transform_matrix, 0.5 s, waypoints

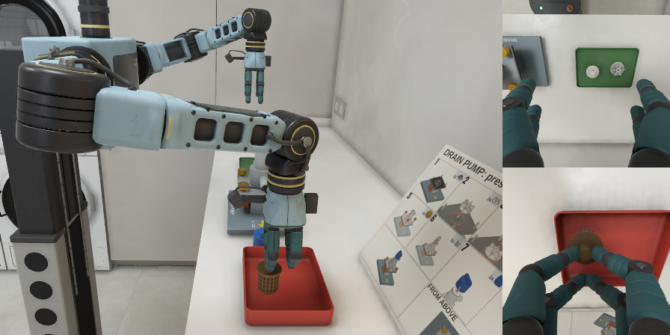R 458 -369 100, 0 0 -100, -1 100 0, 9, tips 19 -13 130, 19 12 131, -19 5 129, -19 -5 129. L 428 269 278, 0 0 -100, -1 100 0, 112, tips 19 66 131, 19 -66 131, -19 -66 131, -19 66 131. Base. Camera 377 -920 463, 4 94 -34, 100 -3 4
right matrix: -1.000 -0.012 0.001 0.458 -0.012 1.000 0.005 -0.369 -0.002 0.005 -1.000 0.100; gripper: 0.009; thumb: 0.019 -0.013 0.130; index: 0.019 0.012 0.131; middle: -0.019 0.005 0.129; ring: -0.019 -0.005 0.129
left matrix: -1.000 -0.007 -0.001 0.428 -0.007 1.000 -0.001 0.269 0.001 -0.001 -1.000 0.278; gripper: 0.112; thumb: 0.019 0.066 0.131; index: 0.019 -0.066 0.131; middle: -0.019 -0.066 0.131; ring: -0.019 0.066 0.131
base: 0.000 0.000 0.000

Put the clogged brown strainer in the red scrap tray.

right matrix: -1.000 -0.012 0.001 0.459 -0.012 1.000 0.005 -0.368 -0.001 0.005 -1.000 0.081; gripper: 0.000; thumb: 0.019 0.001 0.124; index: 0.019 -0.011 0.119; middle: -0.019 -0.012 0.119; ring: -0.019 0.012 0.119
left matrix: -1.000 -0.006 -0.001 0.428 -0.006 1.000 -0.002 0.270 0.001 -0.002 -1.000 0.278
base: 0.000 0.000 -0.001
